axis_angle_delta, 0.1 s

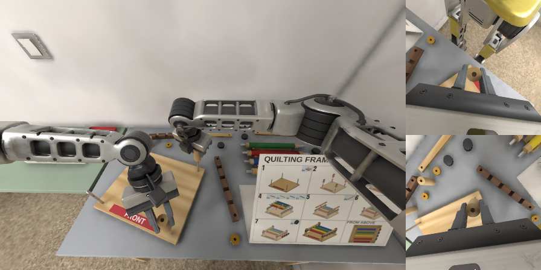R 442 19 155, 22 -13 -97, -52 -85 0, 27. L 216 97 153, -45 -21 -87, -41 91 0, 26. Base. Head 0 45. Camera 121 0 561, 71 0 -71, 0 -100 0

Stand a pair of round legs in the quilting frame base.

right position: 0.0 0.1 -3.4; gripper: 0.1
left position: 0.0 0.0 -3.4; gripper: 0.0
base: 0.0 0.0 0.0
